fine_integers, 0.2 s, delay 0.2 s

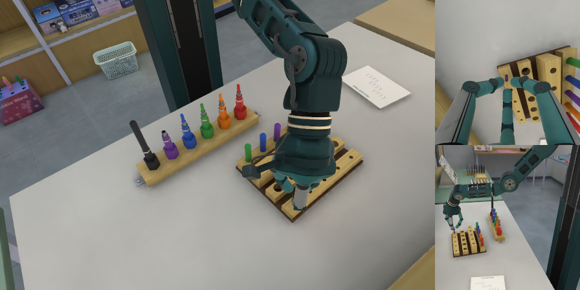R 585 -176 71, -1 0 -100, -69 72 1, 15, tips 0 -16 152, 13 8 152, -14 8 153. Camera 746 -411 546, -56 31 -77, 59 80 -11
58468,-17623,7109,11717,-29025,-43,1506,0,-1599,15224,1340,773,15196,-1389,802,15279

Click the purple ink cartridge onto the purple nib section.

58384,-17653,6865,11716,-29084,-6,1546,0,-1562,15226,1321,790,15175,-1366,802,15267
